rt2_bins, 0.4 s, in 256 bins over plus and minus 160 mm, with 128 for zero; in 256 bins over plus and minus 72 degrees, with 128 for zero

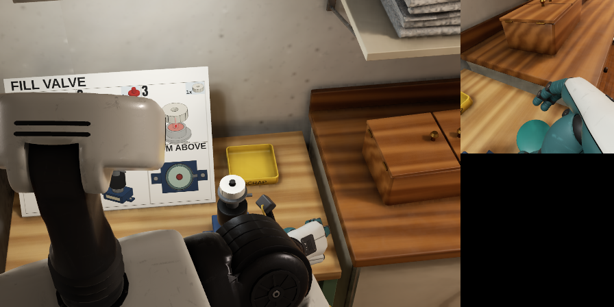R 368 -415 69, 68 0 -73, 0 -100 0, 67, tips 15 6 124, 23 88 125, 6 88 125, -10 40 66, -22 39 59. Base. Camera -419 7 1187, 66 -24 -71, -34 -94 0

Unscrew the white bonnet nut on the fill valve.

0 134 134 192 129 156 125 90 128 128 128 128 127 128 128 127 128 128 128 129 128 128 128 128 128 128
